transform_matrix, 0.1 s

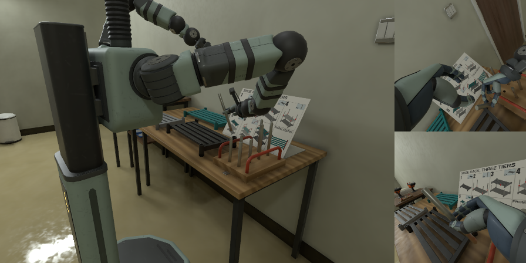R 501 -29 910, -13 89 -43, 99 16 4, 8, tips 12 26 105, 20 46 105, 5 46 106, -9 37 47. L 483 -12 1072, 8 -27 -96, -90 40 -19, 44, tips 12 -11 104, 20 -67 105, 5 -68 105, -8 -34 55. Base. Camera -214 -678 1147, 60 73 -33, 77 -64 1
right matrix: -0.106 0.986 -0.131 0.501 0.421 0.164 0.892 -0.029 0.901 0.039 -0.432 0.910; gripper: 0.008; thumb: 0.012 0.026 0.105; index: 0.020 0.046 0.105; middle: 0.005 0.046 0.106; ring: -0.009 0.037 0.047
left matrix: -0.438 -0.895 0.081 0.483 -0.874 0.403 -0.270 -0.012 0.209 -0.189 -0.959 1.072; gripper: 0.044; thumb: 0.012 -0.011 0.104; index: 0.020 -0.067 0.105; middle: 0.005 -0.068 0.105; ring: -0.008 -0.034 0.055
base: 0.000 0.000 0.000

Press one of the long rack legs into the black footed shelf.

right matrix: -0.044 0.996 -0.081 0.499 0.302 0.091 0.949 -0.046 0.952 0.017 -0.305 0.928; gripper: 0.000; thumb: 0.013 0.038 0.102; index: 0.019 0.042 0.104; middle: 0.005 0.039 0.103
left matrix: -0.466 -0.879 0.103 0.479 -0.874 0.439 -0.209 -0.026 0.138 -0.187 -0.973 1.081; thumb: 0.013 -0.011 0.104; index: 0.020 -0.068 0.105; ring: -0.008 -0.034 0.056
